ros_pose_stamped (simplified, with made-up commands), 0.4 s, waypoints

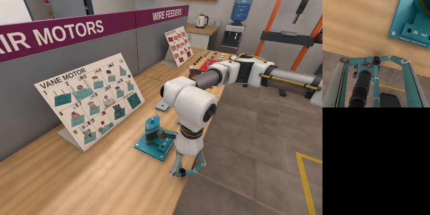R 470 -70 876, 0 0 -100, -33 -94 0, 21, tips 0 -16 197, 14 9 198, -15 9 198. Base. Camera 442 228 1377, 29 -74 -61, -92 -40 4
pose: {position: {x: 0.4698, y: -0.0704, z: 0.8756}, orientation: {x: -0.986, y: 0.166, z: 0.001, w: 0.000}}
gripper: {position: 0.0207}
thumb: {thumb_x: 0.0000, thumb_y: -0.0159, thumb_z: 0.1972}
index: {index_x: 0.0143, index_y: 0.0093, index_z: 0.1980}
middle: {middle_x: -0.0148, middle_y: 0.0088, middle_z: 0.1980}
base: {forward: 0.0000, left: 0.0000, turn_left: 0.000}

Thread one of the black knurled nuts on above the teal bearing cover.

pose: {position: {x: 0.5112, y: -0.0876, z: 0.9599}, orientation: {x: -0.983, y: -0.184, z: 0.001, w: 0.000}}
gripper: {position: 0.0248}
thumb: {thumb_x: 0.0000, thumb_y: 0.0090, thumb_z: 0.1872}
index: {index_x: -0.0203, index_y: -0.0119, index_z: 0.1796}
middle: {middle_x: 0.0195, middle_y: -0.0119, middle_z: 0.1803}
base: {forward: 0.0000, left: -0.0001, turn_left: 0.000}
